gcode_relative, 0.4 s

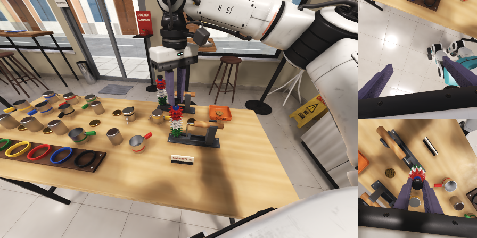R 491 -132 1074, 0 0 -100, -28 96 0, 26. L 255 360 1240, 0 0 -100, 0 -100 0, 128. Base. Head -19 42. Camera 149 -27 1309, 70 -24 -67, -32 -95 0

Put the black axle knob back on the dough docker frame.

T1 G91 G1 X0.1 Y-0.5 Z-3.4 A0.0 B0.0 C0.1 S0.0
